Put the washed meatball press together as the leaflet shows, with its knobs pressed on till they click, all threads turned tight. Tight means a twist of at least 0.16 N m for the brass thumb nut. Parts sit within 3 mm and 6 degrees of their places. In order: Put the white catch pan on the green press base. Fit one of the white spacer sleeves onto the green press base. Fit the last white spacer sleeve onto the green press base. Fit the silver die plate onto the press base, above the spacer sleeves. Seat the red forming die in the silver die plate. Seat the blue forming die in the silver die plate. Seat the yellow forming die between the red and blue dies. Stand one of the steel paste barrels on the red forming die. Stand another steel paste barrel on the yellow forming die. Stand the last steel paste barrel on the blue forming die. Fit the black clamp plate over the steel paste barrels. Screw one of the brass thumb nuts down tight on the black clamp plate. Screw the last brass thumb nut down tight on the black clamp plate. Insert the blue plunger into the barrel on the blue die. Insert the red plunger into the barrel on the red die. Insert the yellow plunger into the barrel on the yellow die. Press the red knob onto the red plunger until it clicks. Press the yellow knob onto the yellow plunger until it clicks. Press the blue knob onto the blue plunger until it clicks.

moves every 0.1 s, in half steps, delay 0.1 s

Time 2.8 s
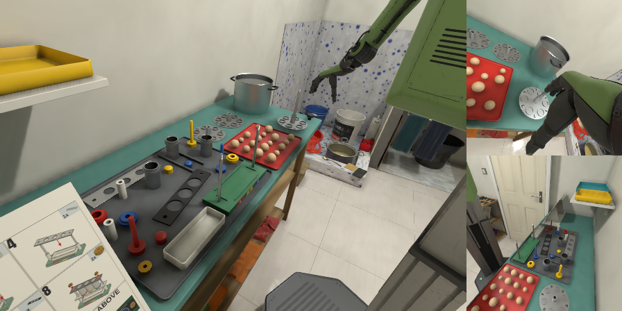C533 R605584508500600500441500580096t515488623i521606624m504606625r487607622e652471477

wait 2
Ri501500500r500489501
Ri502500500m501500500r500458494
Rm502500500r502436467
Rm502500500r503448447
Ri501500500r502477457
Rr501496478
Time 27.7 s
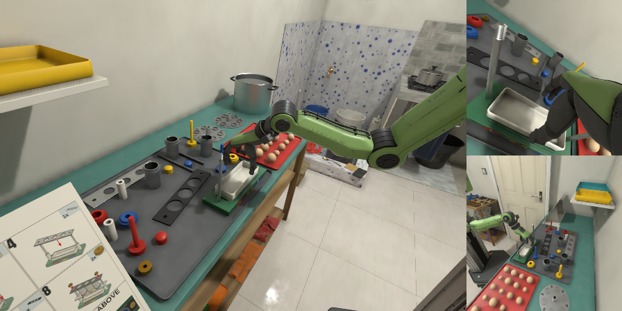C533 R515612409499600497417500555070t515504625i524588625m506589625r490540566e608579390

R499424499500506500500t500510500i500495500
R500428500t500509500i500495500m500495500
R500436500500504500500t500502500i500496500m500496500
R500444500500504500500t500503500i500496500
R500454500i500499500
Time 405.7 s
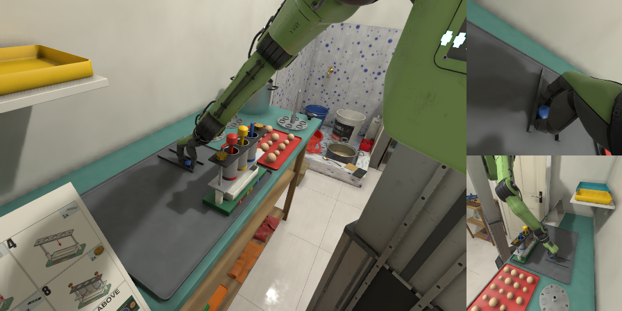C533 R470631433500600500426500567026t515524624i524562626m507568625r490540566e531524409

Rt501506499i499496498m500497499
Rt502516497i498493497m499493498r500500498
Rt503524493i498490495m499490496r500500497
Rt502520494i498489496m499492497
Rt501514496i499491497m500494498r500500497
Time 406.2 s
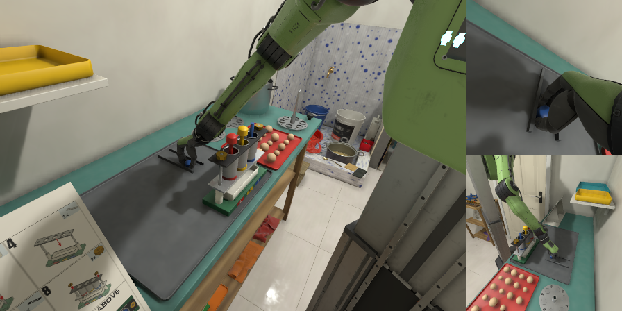C533 R470631433500600500426500567020t515527624i524560626m506565625r490540564e531524409

Rt501515496i498489497m500493498r500500497
Rt500513497i498490497m500494498
Rt501515495m500492497r500500497
R500488498500502500500t501519494i498488495m500491496
R500470500500504500500t501513497i499491497m500494498r500501497
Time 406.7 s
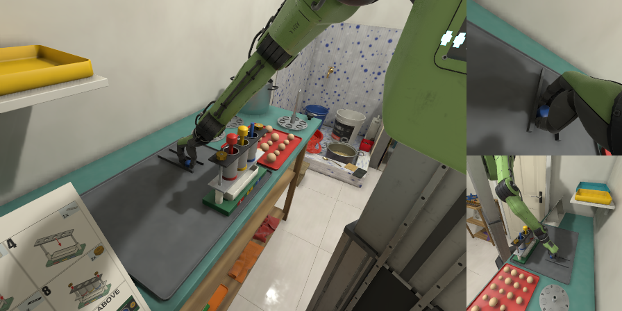C533 R470631433500600500426500567020t515528624i523560626m506566625r490540560e531524409

R498448502502508500500t501514496i499491497m500493498
R500432502502516502500m500494498r500501498
R500432498507522505500t501514496r500501499
R501446494511526509500t501516495i498491497m500493497r500501499
R503454494518528514500t502519495i498490497m499492497r500501499
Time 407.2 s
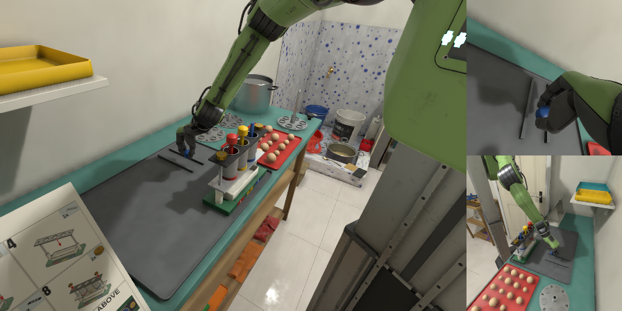C533 R469618433499600502434497575020t514527624i524559625m506565625r490542557e522507415

R505458493522528515500t502521494i498489496m499491496
R507456495525526517500
R505454495527524516500
R503446494529520516500
R501440492529518516500
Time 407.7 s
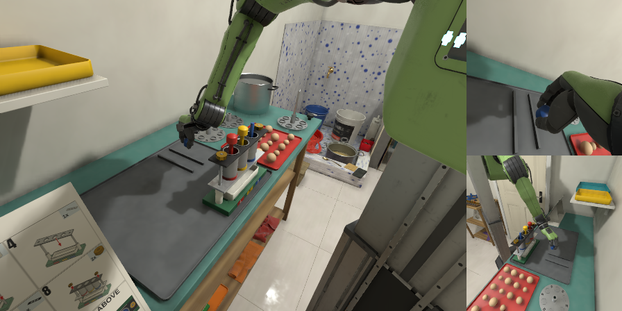C533 R470607432488597523455474585019t514528624i524558625m506565624r490543556e517502415

R501434494531516516500
R501432494531514516500
R501434494528512514500
R501440496526510511500
R499450496521508509500
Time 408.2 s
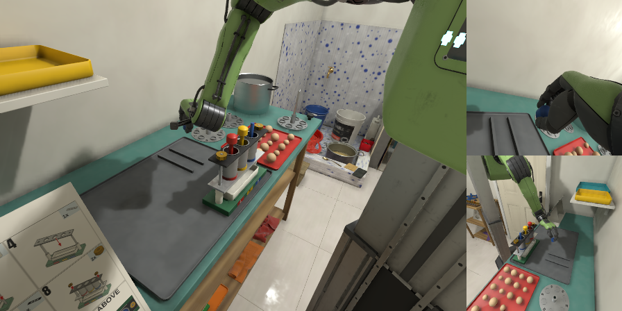C533 R470590431480585549472447580019t514528624i524558625m506565624r490543556e513500414

R500460498517506508500
R500472498513502504500t501513496i498493497m500494498
R500486500
R500496500502500500500
hold
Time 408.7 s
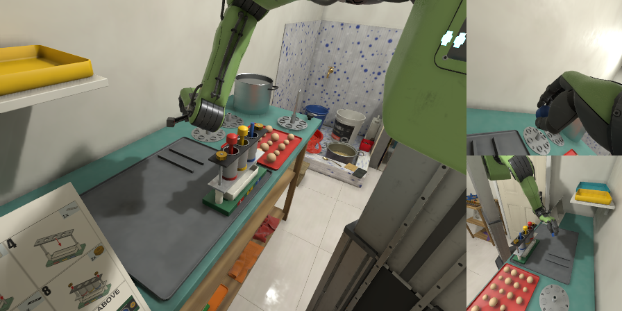C533 R470581431477576560478436573020t514527624i523559625m506565624r490543556e511499414

hold
hold
hold
R502500500
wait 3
B499500497
B497500490
R502498500 B494500478
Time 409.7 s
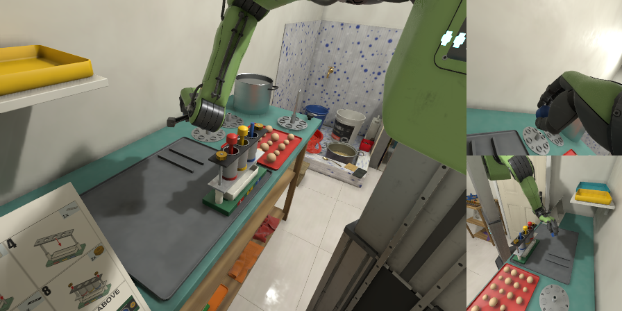C533 R471581432478576561478435573020t514527624i523559625m506565624r490543556e512499414

B491500465
R507500503 B488501453
B486501443
B483501436
R502498499 B482501430
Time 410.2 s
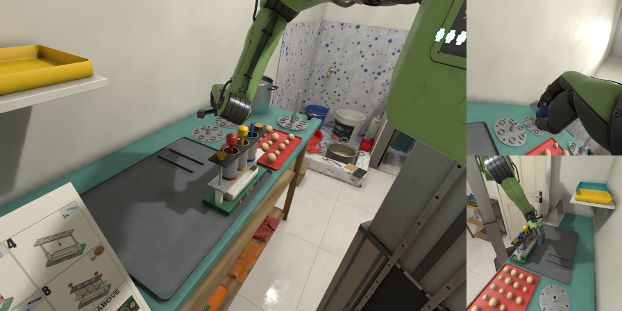C533 R497581448487576563490436576020t514527624i523559625m506565624r490543556e531499423

R502498499 B480501424
B479502419
B478502417
Rt500514497i499493498 B479502418
R502498499 B479502421
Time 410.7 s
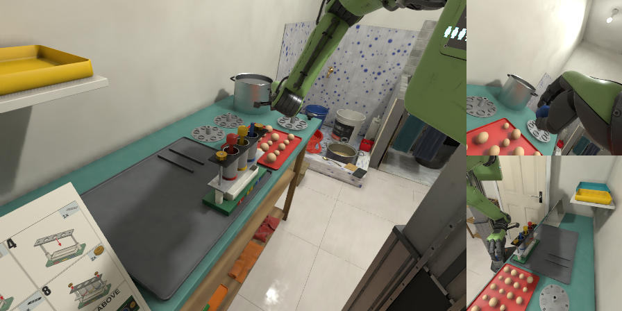C533 R550581467506576564511435576020t514527624i523559625m506565624r490543556e575499433

R499498498500502500500 B480502424
B481501430
B484501437
R499498499 B486501445
B488501454
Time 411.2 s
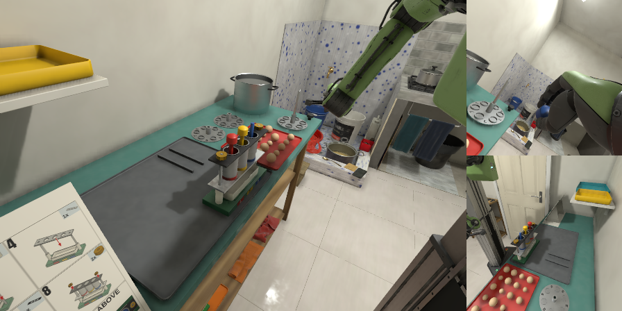C533 R602581471522576561531435570020t513527624i524559625m506565625r490543556e618500431

R496498499 B491501466
R496498499 B494501477
B497500489
R494500501
hold
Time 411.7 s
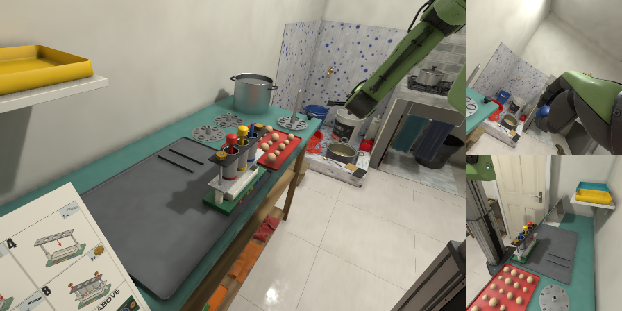C533 R619581469528576559537435567020t513527624i524559625m506565625r490543556e636500427

hold
hold
R501498498500498500500
hold
hold
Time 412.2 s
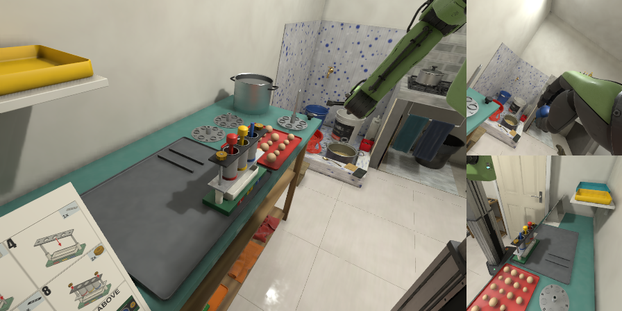C533 R619581469527576559537435567020t513527624i524559625m506565625r490543556e636500427

hold
R484510485491502498500
R466522472481504498500
R446530459472502497500
R430532453467500498500t502517495i499492497m500492496
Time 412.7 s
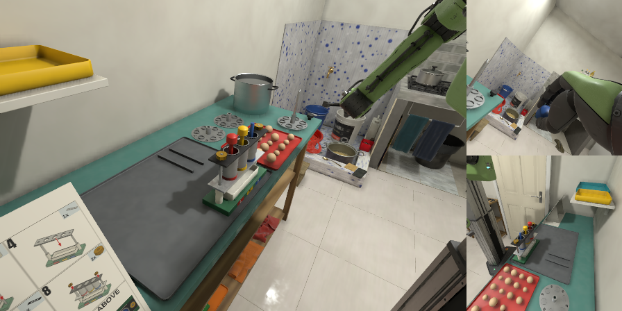C533 R615584465529581551537441572020t513527624i524559625m506565625r490543556e638503425

R414530448466496499500t503519494i498491497m500491496
R407526451466492502500t503521493i498490496m500490496
R404520451468486503500
R403514453469484504500
R402506454474482505500t502520494
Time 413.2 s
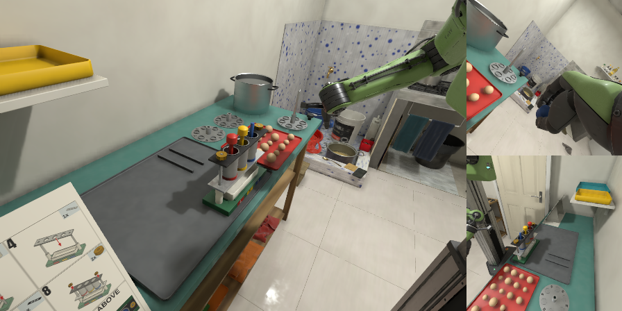C533 R592591451526592527532465588019t514528624i524559625m506565624r490543556e639522417

R401500456475480506500
R399492457477478508500
R401488459478476506500t502518495i498491497m500491497
R401482459480474507500t501513496i499493498m500493497
R401476459483472510500
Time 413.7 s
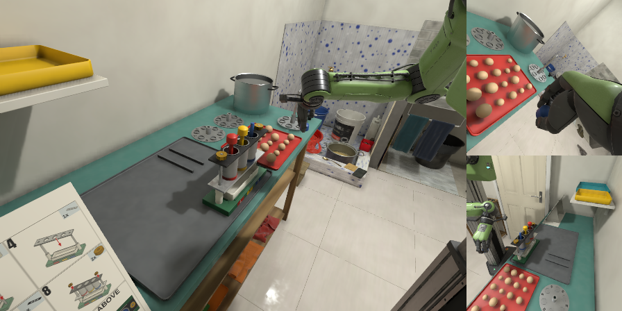C533 R566590440518598511515486598019t514528624i523559625m506565624r490543556e629539410

R402468461486472509500
R404464461487470510500m500493498
R407460461488470509500
R409454462490470510500
R415450464493470510500
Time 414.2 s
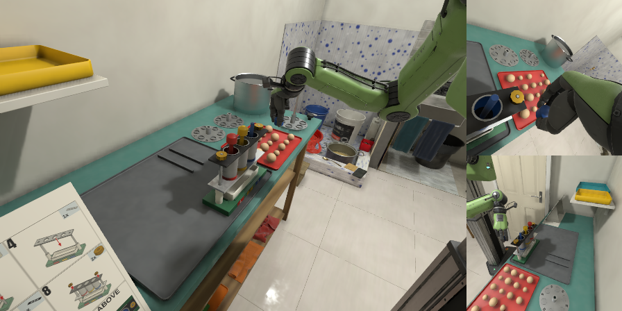C533 R541580430509600502490499599020t514527624i524559625m506565624r490543556e613551404

R424452465496470509500
R436458469497474510500
R446468475498478509500
R466496485499484504500
R485520494500488503500
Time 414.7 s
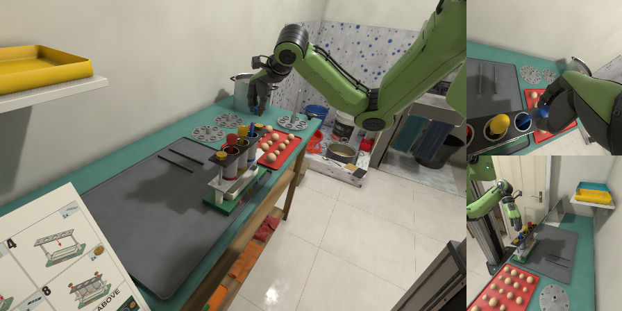C533 R523570422501600500466500594020t514527624i524559625m506565625r490543556e597557398

R497522498
R501510498500498500500
hold
Rt502514497m500493497
hold
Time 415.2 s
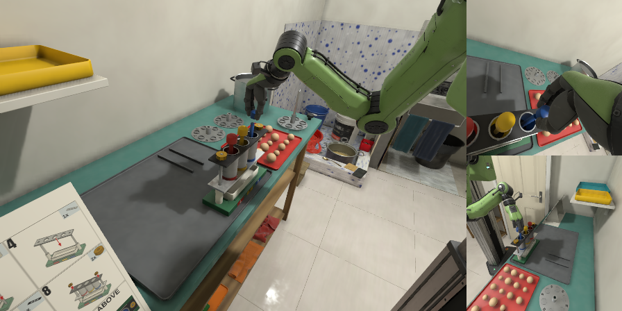C533 R522573422500600500463500593020t514527624i524559625m506565625r490543556e599557397

R498502499
R497508498497502500500
R497512498
R496510499497502500500
R496510499
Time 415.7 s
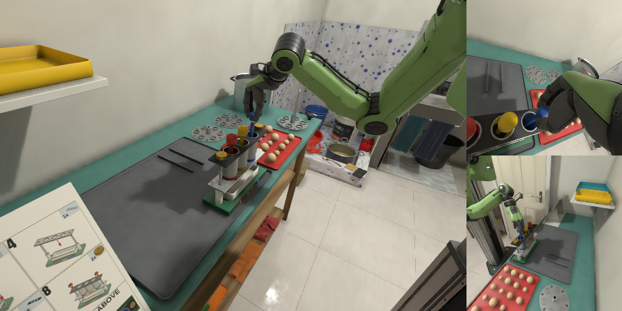C533 R522575421500600499464501593020t514527624i524559625m507565624r490543556e598558396

R497512498497500500500
R498512499
R500512500
R498512499498498499500
R498512499
